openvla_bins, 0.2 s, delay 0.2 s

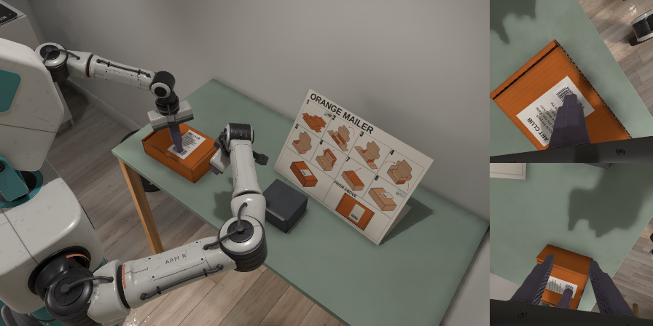R -67 -3 1212, -20 24 95, -57 76 -31, 60. L -221 -51 1344, 6 67 74, -92 33 -23, 0. Base. Camera 1062, -1 -66 -76

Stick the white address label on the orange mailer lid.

128 128 128 128 128 128 119 124 116 119 128 128 128 0 128 128 128
